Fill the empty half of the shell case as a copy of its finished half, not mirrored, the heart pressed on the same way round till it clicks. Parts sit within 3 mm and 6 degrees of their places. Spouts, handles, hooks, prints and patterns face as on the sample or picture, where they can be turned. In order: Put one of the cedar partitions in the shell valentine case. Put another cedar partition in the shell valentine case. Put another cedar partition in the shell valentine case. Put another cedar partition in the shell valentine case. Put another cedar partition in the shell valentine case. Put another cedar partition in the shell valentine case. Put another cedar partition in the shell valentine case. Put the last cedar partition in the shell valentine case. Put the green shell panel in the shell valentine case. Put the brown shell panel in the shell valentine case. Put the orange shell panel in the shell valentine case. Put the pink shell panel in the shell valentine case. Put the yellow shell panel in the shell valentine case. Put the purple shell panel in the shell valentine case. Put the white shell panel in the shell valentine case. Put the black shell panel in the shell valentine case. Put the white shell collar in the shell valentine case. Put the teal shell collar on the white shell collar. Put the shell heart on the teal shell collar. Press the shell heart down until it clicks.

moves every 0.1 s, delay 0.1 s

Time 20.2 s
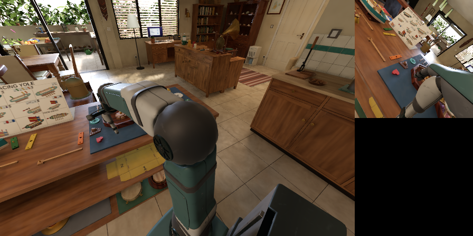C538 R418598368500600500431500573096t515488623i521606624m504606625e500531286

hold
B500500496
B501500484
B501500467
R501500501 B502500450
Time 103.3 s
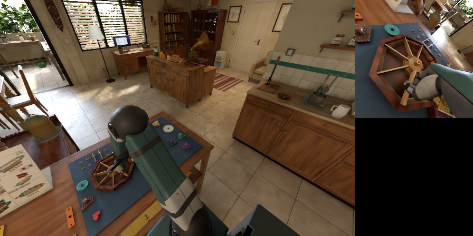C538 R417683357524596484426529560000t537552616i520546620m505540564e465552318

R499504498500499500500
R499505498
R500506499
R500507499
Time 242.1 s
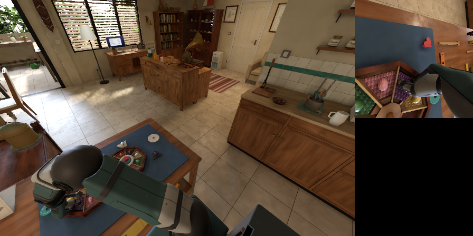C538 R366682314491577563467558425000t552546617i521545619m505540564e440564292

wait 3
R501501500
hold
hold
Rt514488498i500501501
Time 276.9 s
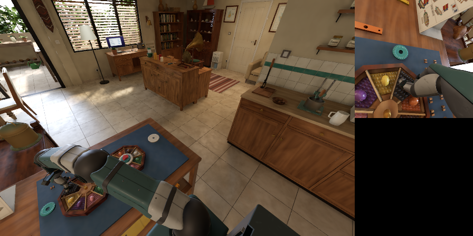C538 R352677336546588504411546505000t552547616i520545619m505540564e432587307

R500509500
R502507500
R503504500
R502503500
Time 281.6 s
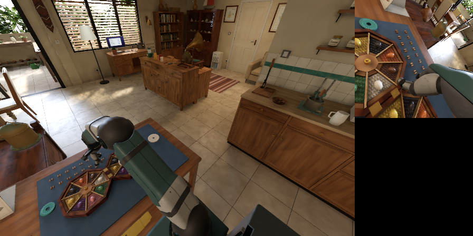C538 R385669368531595493415531543000t556546616i520545619m505540564e454562319

R546501545503516505500
R546502545503516505500
R547501546504516505500
R547501547504515505500
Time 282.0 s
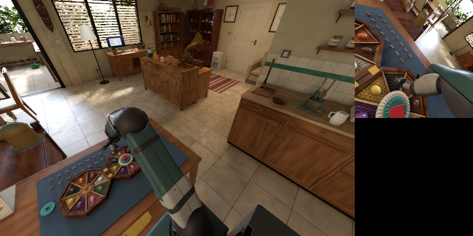C538 R403669386521597490425523563000t556546616i520545619m505540564e464558325

R547501547504515505500
R547502547504516505500
R546502547504516505500
R547501548505515505500
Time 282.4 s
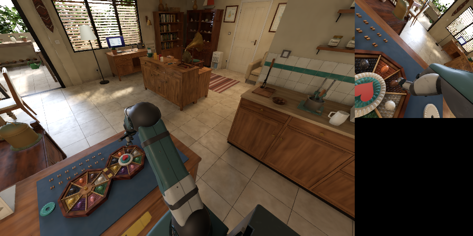C538 R421670405512599492440514579000t556546616i520545619m505540564e472558331

R546501547505514505500
R545501546505514504500
R541502542505512504500
R533504532504509503500
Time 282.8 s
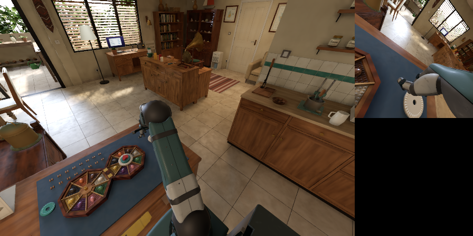C538 R439670424504600496457505590000t556546616i520545619m505540564e480561339

R523507522503506502500
R512514511501503501500
R505520505
R502518501
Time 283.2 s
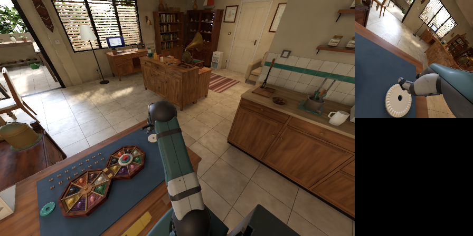C538 R448673434500600500466500594000t556546616i520545619m505540564e484565344

R501511500
R500504500
R500502500
hold
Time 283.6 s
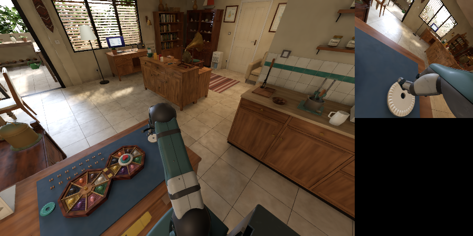C538 R449678434501600500466500594000t556546616i520545619m505540564e484568346

hold
Ri500501500
Rt498495503i500509504m500500501
Rt493479508i499528509m500501504
Rt479457510i498545507m501502507
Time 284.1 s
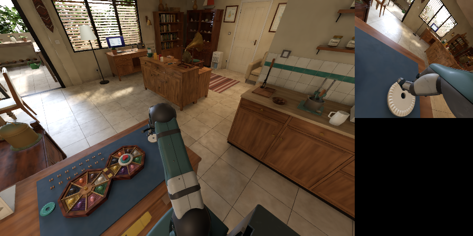C538 R449679434501600500466500594000t555544617i520550622m505540564e484568346

Rt466449505i496548501m501501506
Rt472459500i495535496m501503507
Rt482477497
Rt489491498m500502503
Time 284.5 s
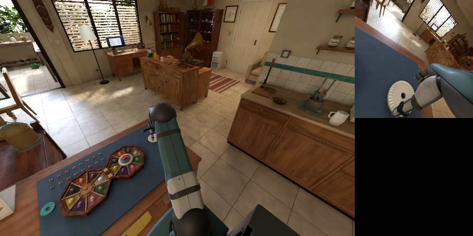C538 R449679434501600500466500594065t523492625i516602625m507542572e484568346

hold
hold
R500503500
R500507501
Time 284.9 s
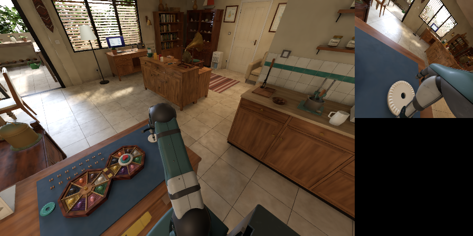C538 R449679434501600500466500594072t515487623i515605624m506544574e484568346

R501512502500501500500
R501516502
R500517501
R500516501
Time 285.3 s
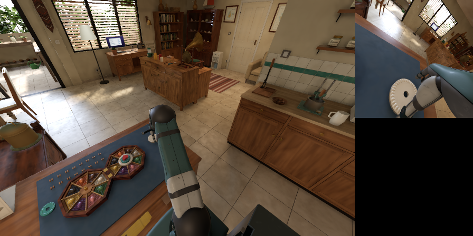C538 R449684434500600500467501594072t515488623i515605624m506544574e483571347

R500512500
R500510500
R500507500
R500505500
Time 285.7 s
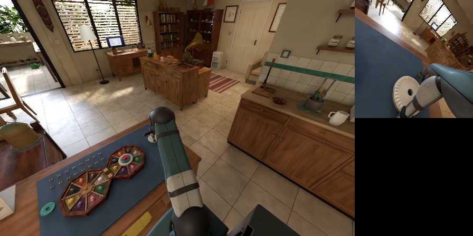C538 R449689435500600500467500594072t515488623i515605624m506544574e482574349

hold
R500502500500500500500
Rt501500500i501500500
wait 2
Rt501501500
hold
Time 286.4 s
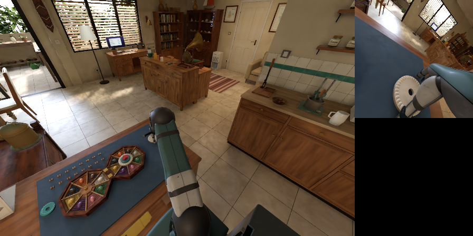C538 R449690435500600500467500594073t515487622i515606624m506544574e482575350

hold
Rt500502500
hold
Rt500500499
Rt500498499
Rt500496498
Rt500495499
Rt500500501i500497501
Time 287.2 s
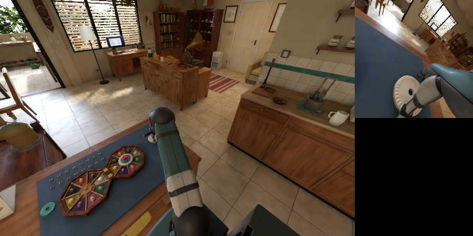C538 R449690435500600500467500594073t515487621i515606624m506544574e482575350

Rt500515503i500483503
Rt500517503i500484502
Ri500489502
Rt500510502i500493501
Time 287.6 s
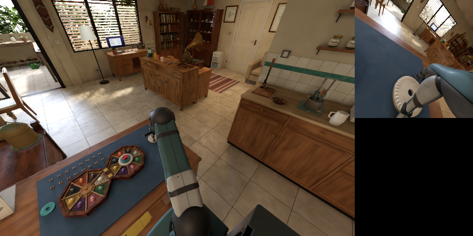C538 R449689435500600501467499594063t515494623i515599625m506544574e482575350

Rt500498501i500495501
Rt500501500i500494501m500500497
Rt501502501i501492501
Rt501504501m500500497
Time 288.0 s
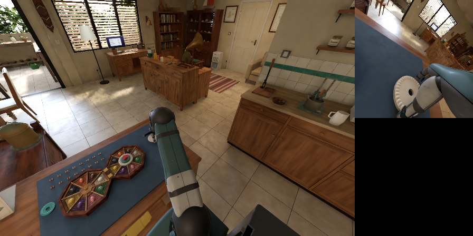C538 R449689435500600501467499594061t514494625i515596625m506544573e482575350

Rm500500497
hold
hold
R500503498i500494501m500500498
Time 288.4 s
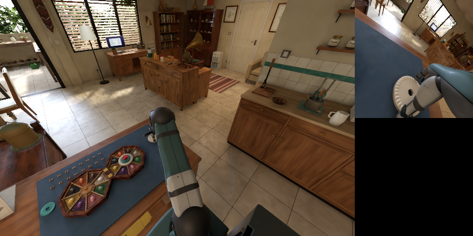C538 R449689435500600501467499594061t515494625i515596625m506544570e482575350

R500502498
hold
R501501499
R501500499
R500499499
R500497500
R500495500
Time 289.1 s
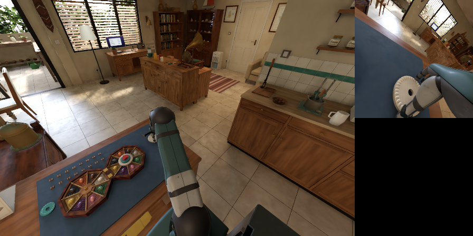C538 R449689435500600500467500594060t515495625i515596625m507544567e482574349

R500492500
R500488500
R500477500
R499466499
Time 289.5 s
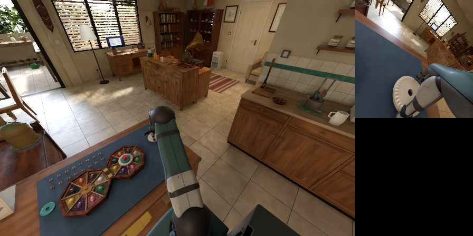C538 R449687435500600500467500594061t515494625i515595625m507544567e483572348

R495462493500499500500
R489466485500497500500
R480478473500495500500
R472489463500493500500
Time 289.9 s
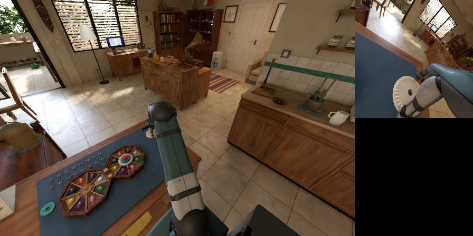C538 R448674433500600500466500594061t515494625i515595625m507544567e484563342

R466497455499491500500
R464499453499490500500
R463500451500490500500
R463501451500490500500
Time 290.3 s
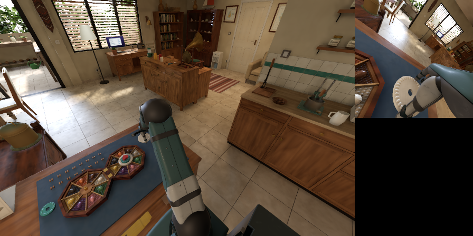C538 R435669415500600500455500589061t515494625i515595625m507544567e479556334

R462501451499489500500
R462500451499489500500
R462500451500489500500
R463499451500489500500
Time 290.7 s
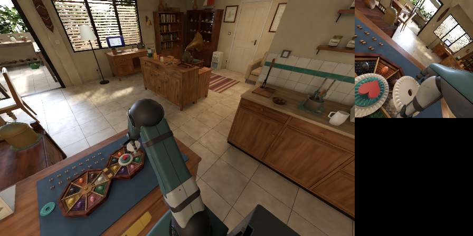C538 R420669396501600500442500581061t515494625i515595625m507544567e474552325

R463500451500489500500
R462500451499488500500
R462500451499488500500
R463500451500488500500
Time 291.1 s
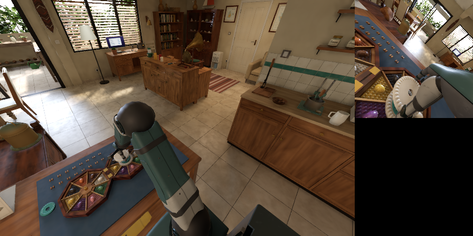C538 R407669379500600501431500572061t515494625i515595625m507544567e468550318

R463500451500488501500
R462500451500488500500
R462500451499488500500
R463500452499488500500
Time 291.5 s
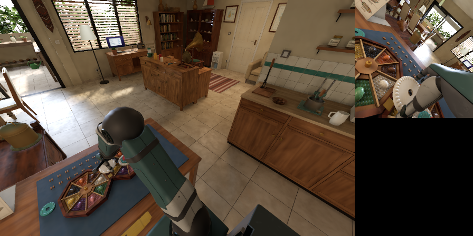C538 R390669357500600501418500557061t515494625i515595625m507544567e462550310

R464500452500489500500
R465499455500490501500
R472500463500492501500
R480501473500494500500
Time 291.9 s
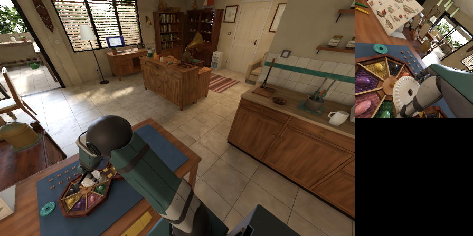C538 R377669341501600500411500545061t515494625i515595625m507544567e456551304

R489505484
R495509493
R498510497500500500500
R500508499
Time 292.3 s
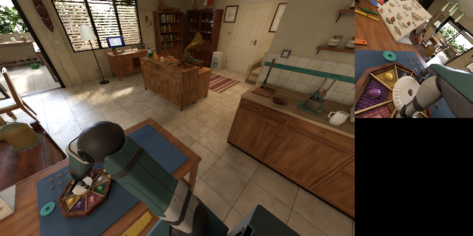C538 R370671332500600500408500538061t515494625i515595625m507544567e453553301

R500504500500500501500
hold
hold
hold
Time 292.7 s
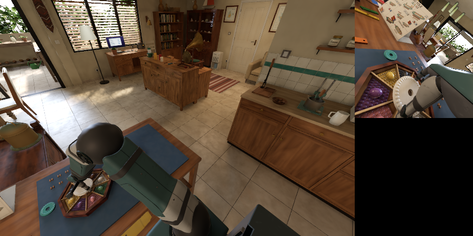C538 R370673331500600500408500538061t515494625i515595625m507544567e452555302

R500501501
R500502503
R500505503
R501508502500500500500
R501510501
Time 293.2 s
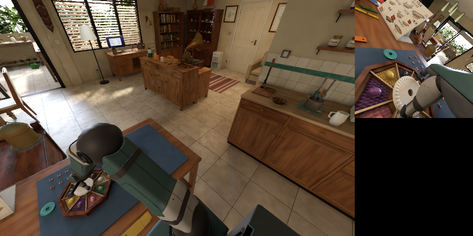C538 R370674332500600500408500538061t515494625i515595625m507544567e451555302

R500509500
R500507500
R500506500
R500506500
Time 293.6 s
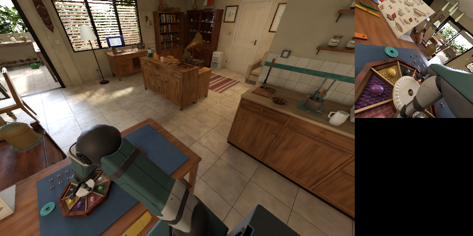C538 R370678332500600500408500538061t515494625i515595625m507544567e449557303

R500506500
R500505500
R500504500
R500503500
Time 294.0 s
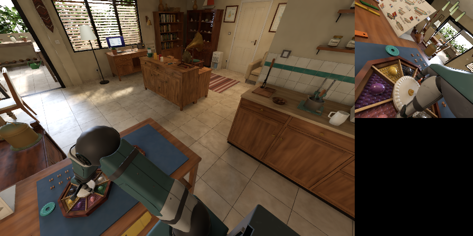C538 R370681332500600500408500538061t515494625i515595625m507544567e448559304

R501502500
hold
hold
hold
Rt499502500i500497500
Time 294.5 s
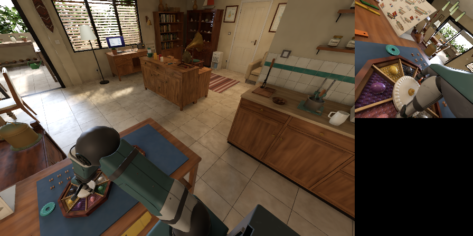C538 R370681332500600500408500538061t515494625i515595625m507544567e448559304

Rt499500500i500499500
Rt500498499i500502500
Rt500496499i500505500
Ri500505500
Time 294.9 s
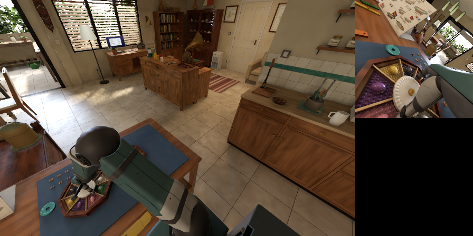C538 R370681332500600500408500538063t515493624i515597625m507544567e448559304

hold
Ri500504499m500500502
Rt500501500m500500504
Rt500501500m500500505
Rt500499500m500500504
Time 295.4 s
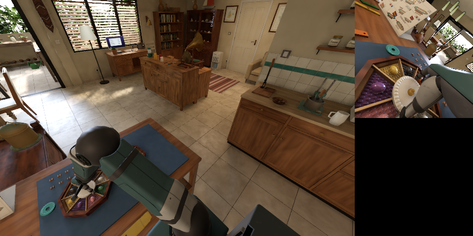C538 R370681332500600500408500538068t515490624i515604624m507543570e448559304

Rt500499500m500500503
hold
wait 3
R500498500
R500495500
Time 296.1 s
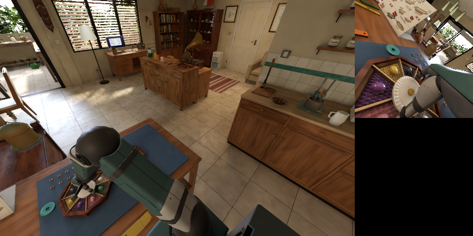C538 R370681332500600500408500538069t515490624i515604624m507543574e448559304

R500491500
R498490499
R495490498
R485490492500498500500
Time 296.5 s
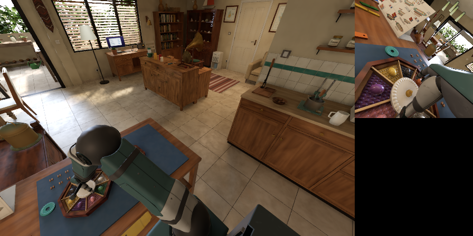C538 R370679332500600500408500538069t515490624i515604624m507543574e449558303

R470487483500495500500
R456488475500493500500
R447492470500492500500
R443497467500492500500
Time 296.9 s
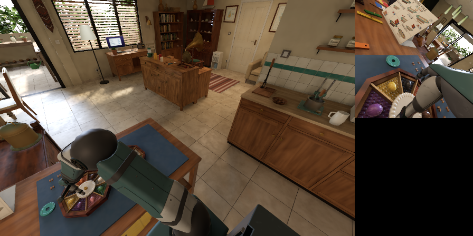C538 R359674326500600500406500533069t515490624i515604624m507543574e446559300

R442500467500492500500
R450501470500493500500
R461501477500495501500
R476505485500497501500
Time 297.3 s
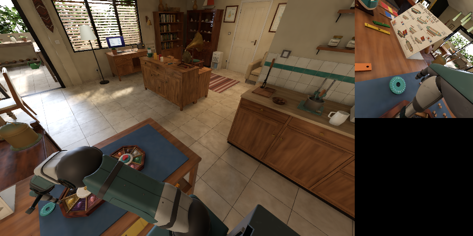C538 R337673314501600500402501522069t515490624i515604624m507543574e436571295

R489511493
R497514498
R499511500
R500507500
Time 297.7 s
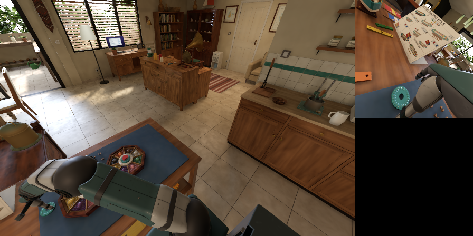C538 R330677310501600500402501519069t515490624i515604624m507543574e432577294

hold
hold
hold
R500503500t500506501i500492502
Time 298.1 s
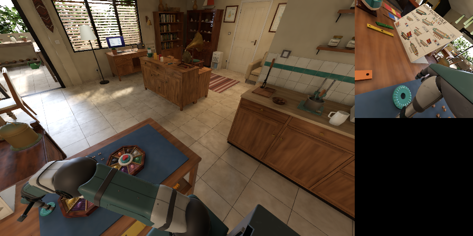C538 R330679310500600500402500519069t515490624i515604624m507543574e431578294

R500507500t500512501i500491502
R500513501i500492501
R500516501t500503500i500496500
R500517501t500502499i500497499
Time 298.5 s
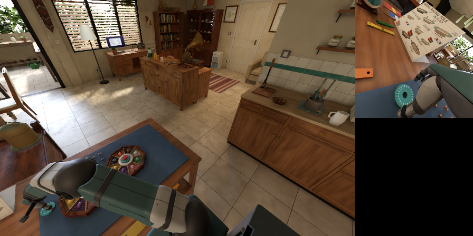C538 R330681310500600500402500519055t515500625i515596626m507543574e431580294

R500515500t500499500i500501500
R500513500t500511500i500490501m500500499
R500510500t500501500i500498500m500500501
R500507500t500512500i501487500m500500499
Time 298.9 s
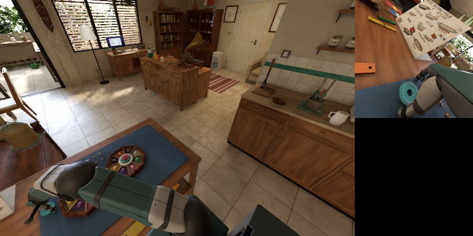C538 R330688311500600500402500519052t515502625i515593626m507543574e429584294

R501506500t500496499i500503499m500500501
hold
Rt500496500i500505500
Rt500496500i500505500
Rt500496500i500506500
Rt500505500i500496500
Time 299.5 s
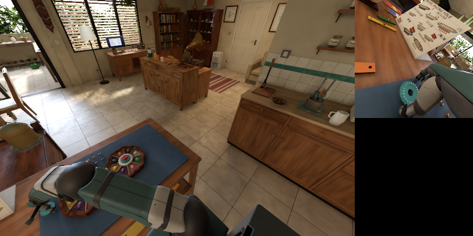C538 R329689311499600500402499519048t515504624i515590626m506543574e428585295

Rt500511500i500490500
Rt500511500
Rt500512500i500489500
Rt500512500i501489500
Rt500511500i501489500
